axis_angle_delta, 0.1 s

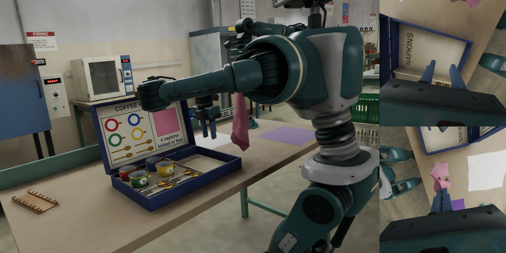R 376 -95 346, 1 10 -100, 100 0 1, 2. L 389 121 145, 0 -10 -100, -100 -1 0, 36. Base. Camera -371 860 449, 74 -63 -24, -66 -75 -10

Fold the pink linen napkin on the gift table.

right position: 0.0 0.6 -0.1; gripper: 0.2
left position: 0.0 0.1 0.0
base: 0.0 0.0 0.0
